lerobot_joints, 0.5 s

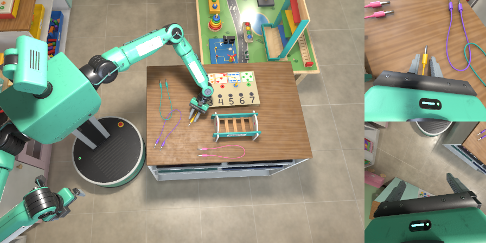R joints 97 46 -64 117 -70 115 -103, 458 -203 486, 0 0 -100, 0 100 0, 110. L joints 27 83 -70 83 148 -52 64, 419 522 26, 18 -69 -70, -97 -26 0, 28. Torso joints 706. Base. Camera 770 72 1491, -24 25 -94, 69 72 1
{"right_j1.pos": 97.3, "right_j2.pos": 45.5, "right_j3.pos": -63.8, "right_j4.pos": 116.5, "right_j5.pos": -70.0, "right_j6.pos": 115.1, "right_j7.pos": -103.3, "right_grip.pos": 100, "left_j1.pos": 26.8, "left_j2.pos": 82.7, "left_j3.pos": -69.5, "left_j4.pos": 83.3, "left_j5.pos": 147.9, "left_j6.pos": -51.9, "left_j7.pos": 63.7, "left_grip.pos": 26, "t1.pos": 706.0, "forward.pos": 0.0, "left.pos": 0.0, "turn_left.pos": 0.0}

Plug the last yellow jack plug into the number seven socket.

{"right_j1.pos": 97.4, "right_j2.pos": 45.5, "right_j3.pos": -63.8, "right_j4.pos": 116.5, "right_j5.pos": -69.9, "right_j6.pos": 115.2, "right_j7.pos": -103.3, "right_grip.pos": 100, "left_j1.pos": 26.2, "left_j2.pos": 81.9, "left_j3.pos": -69.5, "left_j4.pos": 82.5, "left_j5.pos": 148.2, "left_j6.pos": -51.3, "left_j7.pos": 63.3, "left_grip.pos": 0, "t1.pos": 705.3, "forward.pos": 0.0, "left.pos": 0.0, "turn_left.pos": 0.0}
